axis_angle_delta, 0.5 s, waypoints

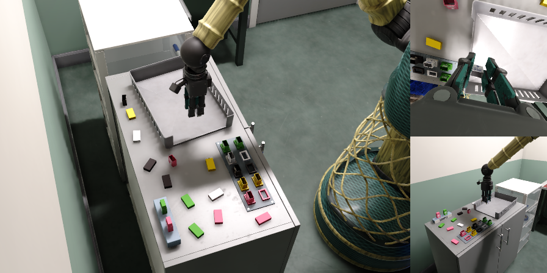R 741 -455 129, 1 -1 -100, -38 -93 0, 25. Base. Camera 1398 350 1264, -41 -47 -78, -77 64 2

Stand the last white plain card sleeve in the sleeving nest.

position: -3.8 14.3 -4.1; rotation: 0.12 -0.05 0.99 1.1; gripper: 2.3
base: 0.0 0.0 0.0
